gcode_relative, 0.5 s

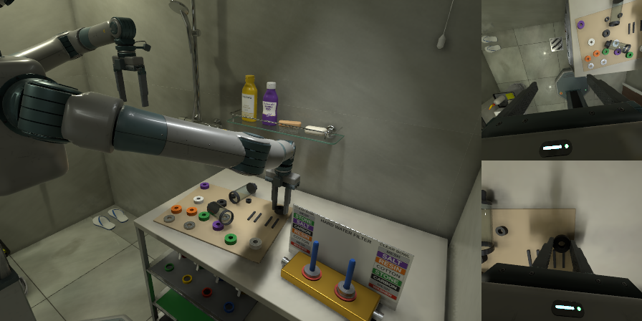R 707 -459 42, 0 -1 -100, -4 -100 1, 41. L 491 103 445, 0 0 -100, 0 -100 0, 128. Base. Camera -158 -860 678, 75 52 -41, 57 -82 1

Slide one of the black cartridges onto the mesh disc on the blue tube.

T1 G91 G1 X-47.5 Y-62.5 Z88.1 A0.1 B-0.4 C-0.9 S37.1
T2 G91 G1 X-0.1 Y-0.3 Z0.1
